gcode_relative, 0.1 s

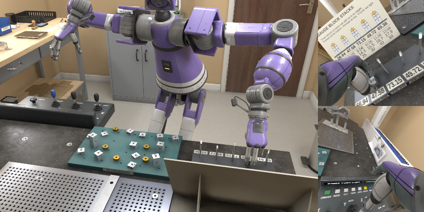R 350 -332 272, 0 0 -100, 95 -30 0, 96, tips 15 -12 123, 21 106 124, 4 106 125, -13 107 122. L 390 509 47, 0 0 -100, -95 -32 0, 23, tips 16 -27 125, 24 -66 126, 6 -65 125, -10 -43 55. Camera 1225 640 695, -76 -44 -48, -50 87 -1

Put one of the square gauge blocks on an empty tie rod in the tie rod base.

T2 G91 G1 X0.0 Y0.0 Z0.0 A0.0 B0.0 C0.0 S28.4
T2 M100 (thumb) 0.0 2.0 0.0
T2 M100 (index) 0.0 -2.0 0.0
T2 M100 (middle) 0.0 -2.0 0.0
T2 M100 (ring) 0.0 0.0 1.1
